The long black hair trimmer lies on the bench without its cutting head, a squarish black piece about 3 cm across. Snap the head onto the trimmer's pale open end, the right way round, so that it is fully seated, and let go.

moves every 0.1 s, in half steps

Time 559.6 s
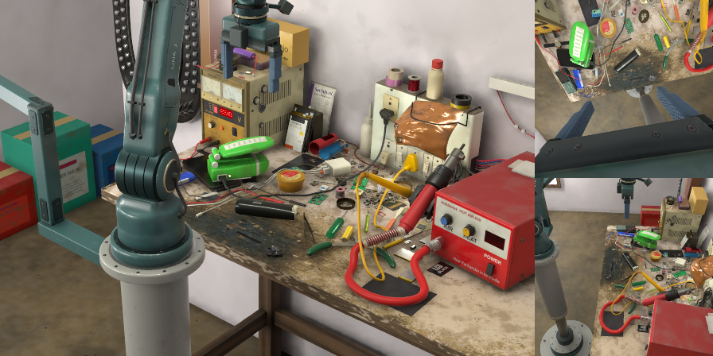C527 R495658665500600500577500436110

hold
R504508500499504502500
R510520499498510503496
R517534499495518504500
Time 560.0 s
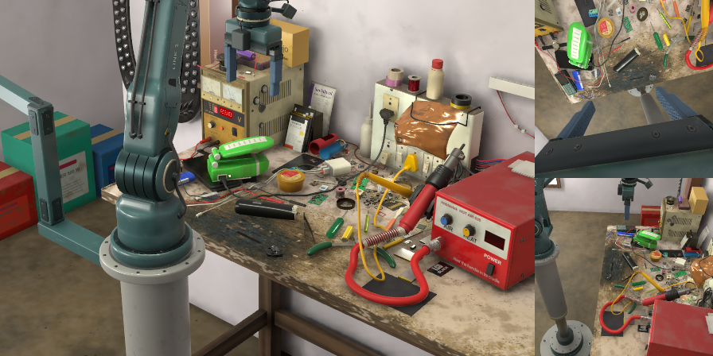C527 R497660665498600499574500432106

R520546498494526506493
R520552498493532507500
R520556498492536509493
R519556500493538512500
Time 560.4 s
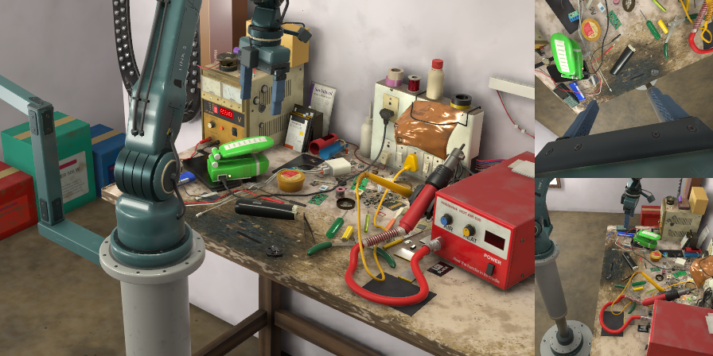C527 R501671665492600495556500417092

R519556500493538512493
R516554501495536511500
R513556501495536511493
R513558501495536511500
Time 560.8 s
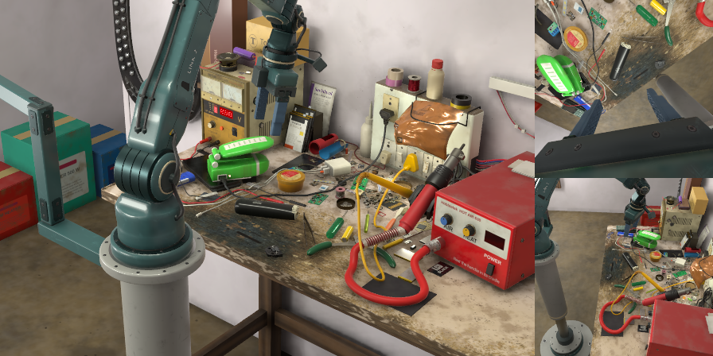C527 R504682665482598494533500406078

R513558501497538512493
R513558501497538512500
R512560500499536513494
R511566502499536513500
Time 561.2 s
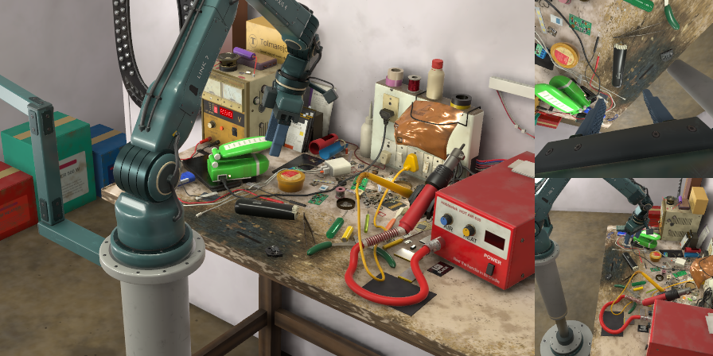C527 R506694665473596498508500400065

R512568503502536513496
R512572503502536513500
R511574502502534513500
R508568502501528510500
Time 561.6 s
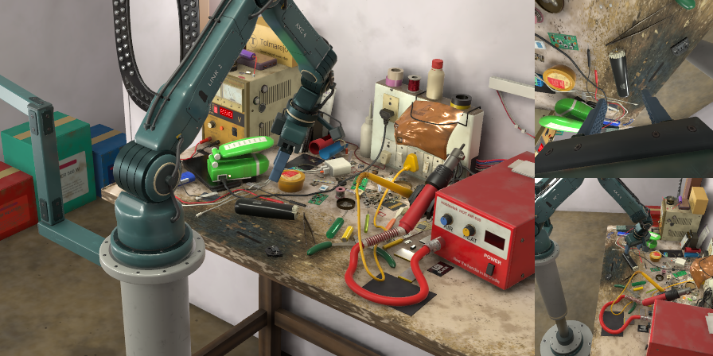C527 R508709666464593506484500401061

R507552504501520506500
R503532502
R503514499502504501500
hold
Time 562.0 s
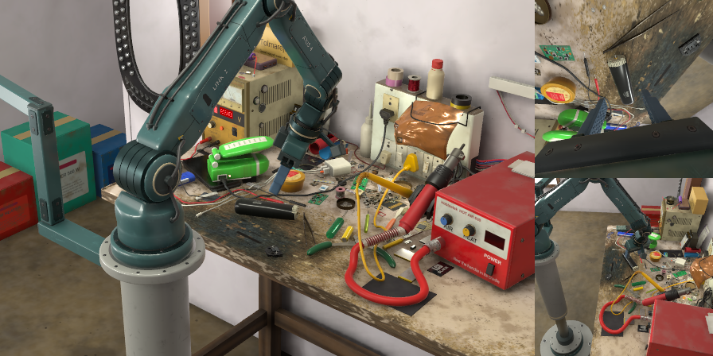C527 R509714666463593509477500403061

hold
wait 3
R493512503501500506500
R485524505503500514500
R483534504505500522500
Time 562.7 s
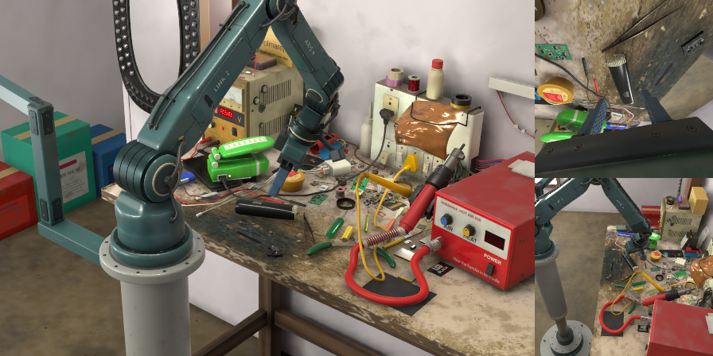C527 R508717667459591510477500403061

R483536504506500525500
R486540503504500524500
R489544503505500519500
R494544501504500512500
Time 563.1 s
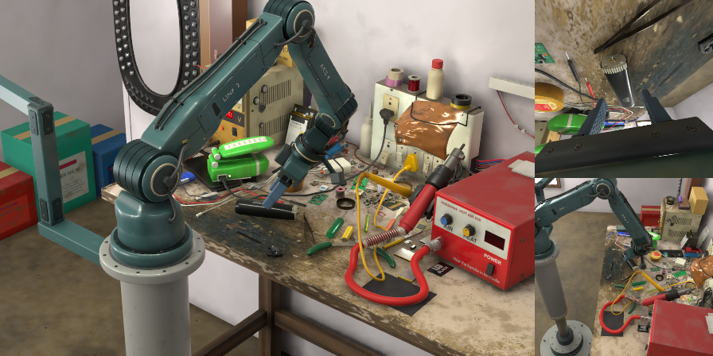C527 R505725667446583512477500403061

R497538501
R499528502
R500520500
hold
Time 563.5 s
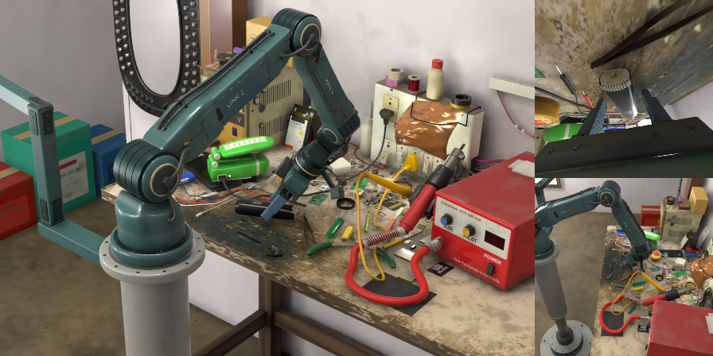C527 R505731668444582513477500403061

R500504500
hold
R500500500500500500460
R500500500500500500460
R500500500500500500460
hold
